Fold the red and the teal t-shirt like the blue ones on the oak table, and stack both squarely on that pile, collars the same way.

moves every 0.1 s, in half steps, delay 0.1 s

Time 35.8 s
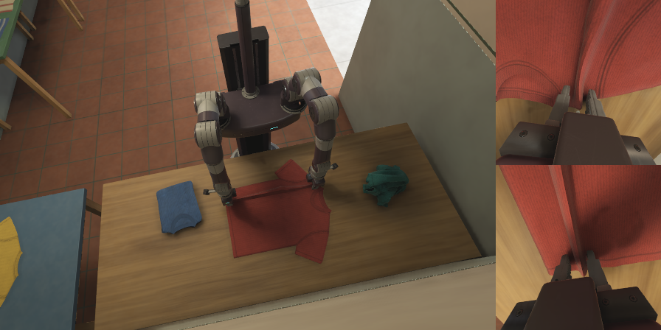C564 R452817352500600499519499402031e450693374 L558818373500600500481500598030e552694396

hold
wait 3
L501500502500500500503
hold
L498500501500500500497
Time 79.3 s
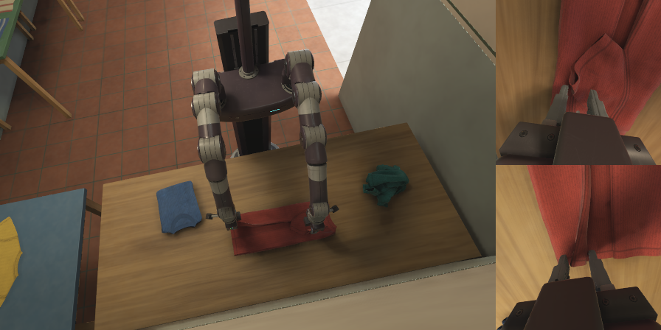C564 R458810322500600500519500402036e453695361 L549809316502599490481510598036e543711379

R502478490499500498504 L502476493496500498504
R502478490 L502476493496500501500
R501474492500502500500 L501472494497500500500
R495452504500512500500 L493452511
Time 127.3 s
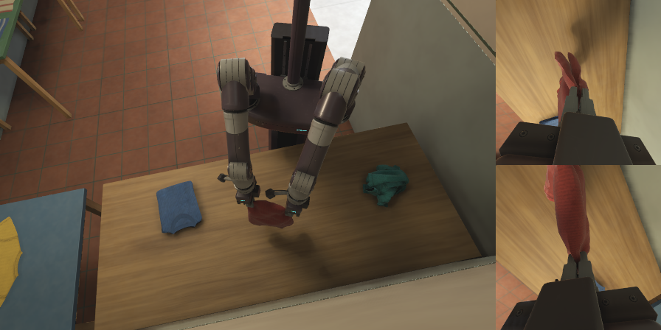C564 R483740324507598484478485403008e479637386 L519741316489599487478485404007e550641373

hold
R501496502
hold
hold
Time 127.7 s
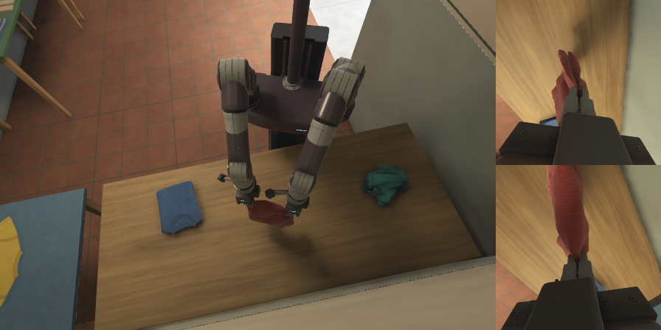C564 R483740324507598484478485403008e479637386 L519741316489599487478485404007e550641373

hold
hold
hold
hold
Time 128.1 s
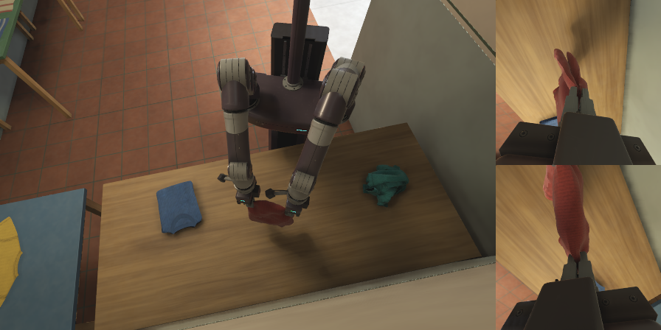C564 R483739324507598484478485403008e479637386 L519741316489599487478485404007e550641373

hold
hold
hold
hold
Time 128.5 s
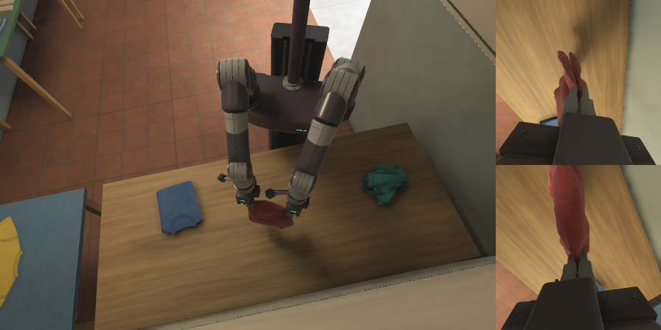C564 R483739324507598484478485403008e479637386 L519741316489599487478485404007e550641373

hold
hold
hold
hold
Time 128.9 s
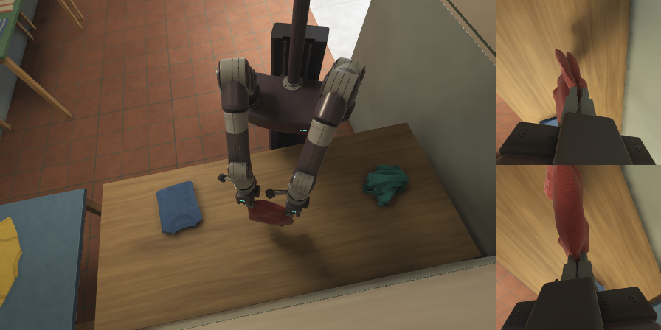C564 R483739324507598484478485403008e479637386 L519741316489599487478485404007e550641373

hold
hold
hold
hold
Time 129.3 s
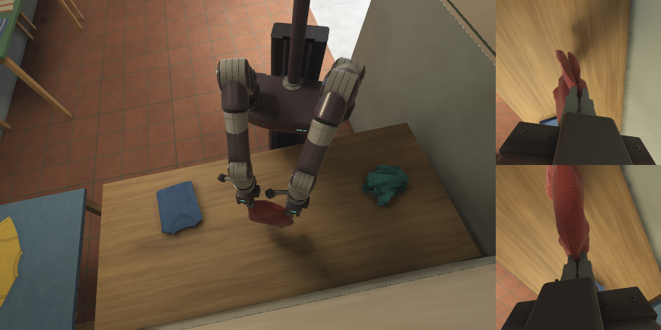C564 R483739324507598484478485403008e479637386 L519741316489599487478485404007e550641373

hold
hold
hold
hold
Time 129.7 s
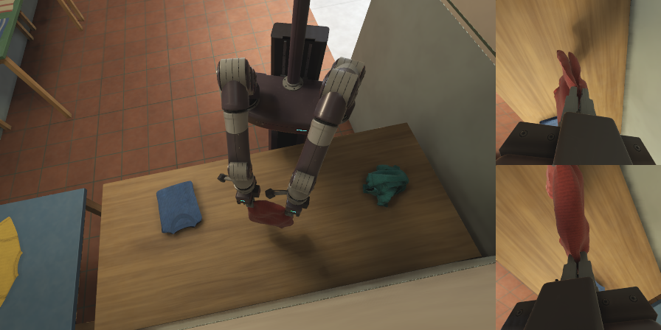C564 R483739324507598484478485403008e479637386 L519741316489599487478485404007e550641373

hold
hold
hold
B500496502
